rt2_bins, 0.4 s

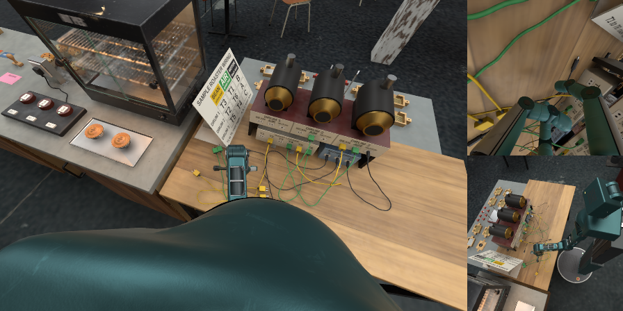R 481 98 56, 56 -18 -81, 77 -25 59, 39, tips 0 29 107, 24 14 152, -24 14 152. Base. Head 19 60. Camera 93 22 851, 47 16 -87, 33 -94 0

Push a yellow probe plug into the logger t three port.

0 108 101 128 128 128 33 187 128 128 128 128 128 128 128 128 128 128 128 128 128 128
